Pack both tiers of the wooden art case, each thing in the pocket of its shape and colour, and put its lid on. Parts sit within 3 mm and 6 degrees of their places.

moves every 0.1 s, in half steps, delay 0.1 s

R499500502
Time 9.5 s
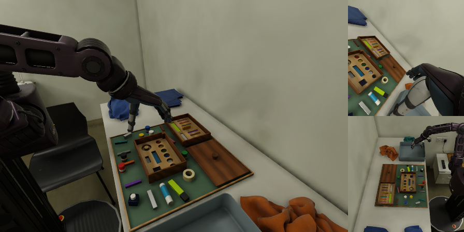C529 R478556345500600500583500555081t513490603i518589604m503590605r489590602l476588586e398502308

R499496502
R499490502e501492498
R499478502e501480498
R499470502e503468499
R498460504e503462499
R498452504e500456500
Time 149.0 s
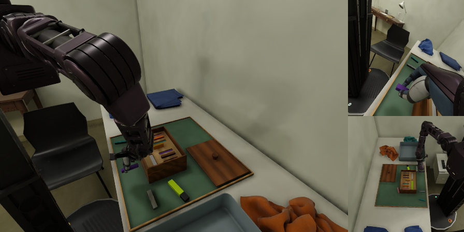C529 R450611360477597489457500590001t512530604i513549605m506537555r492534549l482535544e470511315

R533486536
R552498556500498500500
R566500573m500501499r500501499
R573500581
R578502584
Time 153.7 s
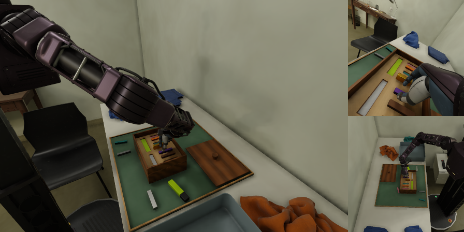C529 R480616392476597490461499592011t513522605i513556606m505537562r491534555l482533549e474533332

R492470476502474496500
R492480469502468496500
R492492464502464496500
R492498464503462495500
R492500464503462495500
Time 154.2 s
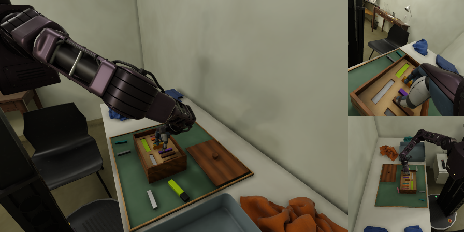C529 R479610385482598488441499580021t512516605i512562606m505537562r491534555l482533549e475529329

R490500463505462496500
R491500461505462496500
R493498462504462497500
R491498461504462497500
R490500463504462497500
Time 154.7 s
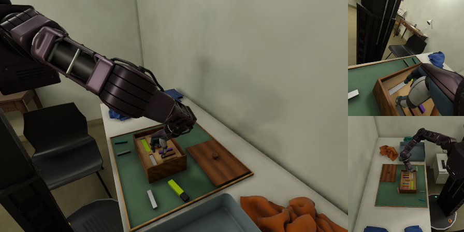C529 R478610374491599487416499553021t512516605i512562606m505537562r491534555l482533549e474526327

R491500461504462497500
R493498462505462498500
R493498462505462498500
R490500463505464498500
R493500462505464498500
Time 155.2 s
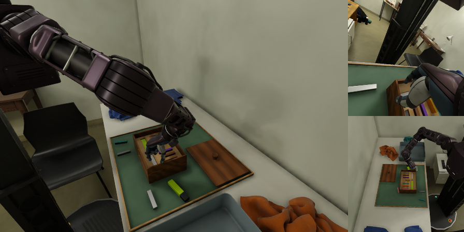C529 R476610364497599490403499523021t512516605i512562606m505537562r491534555l482533549e474524324

R493498462505462498500
R493500462505462498500
R493504462504462500500
R491512461506462501500
R491534461506464501500
